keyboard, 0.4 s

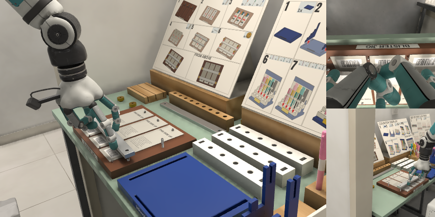R -207 340 676, 5 100 3, 41 -5 91, 104, tips 0 29 97, -16 5 113, 49 70 146, -38 52 147, -83 -25 146. Base. Camera 392, -3 39 92, 100 9 0

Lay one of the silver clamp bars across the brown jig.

> a3 s2 x15
